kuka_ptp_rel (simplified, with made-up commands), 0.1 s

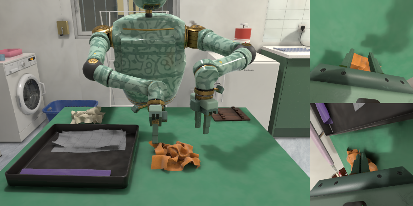R joints 80 0 -97 78 53 -88 25, 591 66 37, 69 2 -72, -72 -4 -69, 2. L joints 89 40 -87 86 114 -104 15, 555 237 79, 0 0 -100, 89 45 0, 43. Torso joints 281. Base. Camera 1358 122 479, -93 -7 -36, -7 100 -1

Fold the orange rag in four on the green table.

R: PTP_REL {A1 0.21, A2 0.84, A3 0.48, A4 0.95, A5 1.13, A6 -0.34, A7 -0.36}
R: GRIP(0.6)
L: PTP_REL {A1 -0.17, A2 -0.48, A3 -0.06, A4 -0.20, A5 -0.26, A6 0.20, A7 0.20}
